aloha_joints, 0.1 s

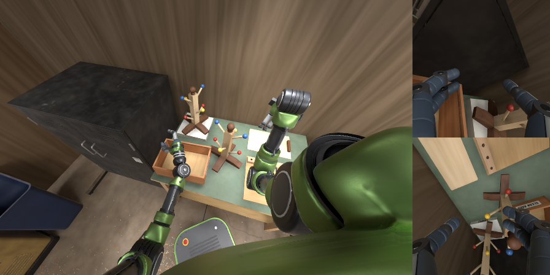R joints 37 21 141 -4 -111 -162, 432 -469 395, 27 0 -96, -57 81 -16, 68, tips 0 -43 145, 12 42 146, -12 42 146. L joints -35 3 89 -123 -31 -105, 639 15 228, 93 31 -21, 36 -59 72, 69, tips 0 44 145, 12 -43 147, -12 -43 147. Torso joints 665. Camera 102 -29 882, 56 -21 -80, -36 -93 0
[-0.619, 0.048, 1.547, -2.152, -0.542, -1.831, 0.55, 0.000, 0.044, 0.145, 0.012, -0.043, 0.147, -0.012, -0.043, 0.147, 0.646, 0.359, 2.453, -0.077, -1.932, -2.826, 0.54, 0.000, -0.043, 0.145, 0.012, 0.042, 0.146, -0.012, 0.042, 0.146, 0.665]

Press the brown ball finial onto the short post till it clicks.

[-0.619, 0.048, 1.546, -2.153, -0.543, -1.831, 0.55, 0.000, 0.044, 0.145, 0.012, -0.043, 0.147, -0.012, -0.043, 0.147, 0.657, 0.367, 2.450, -0.077, -1.941, -2.827, 0.55, 0.000, -0.043, 0.145, 0.012, 0.043, 0.146, -0.012, 0.042, 0.146, 0.665]
